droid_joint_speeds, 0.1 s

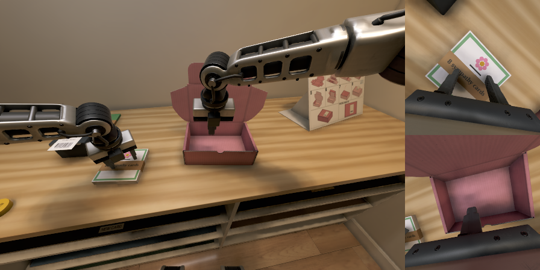R joints 114 16 -111 94 -83 71 75, 485 -31 118, 26 0 -96, 0 -100 1, 0. L joints 106 59 -117 119 -106 76 97, 425 275 32, 23 16 -96, 57 -82 0, 60. Torso joints 319. Base. Head 0 40. Camera 124 0 402, 76 0 -64, 0 -100 0

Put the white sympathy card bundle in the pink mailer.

[-0.13, -0.61, 0.11, -0.53, 0.06, 0.08, 0.10, 1.00, -0.09, -0.34, 0.11, -0.16, 0.04, 0.01, 0.15, 0.45, 0.000, 0.000, 0.000, 0.00, 0.00, 0.00]
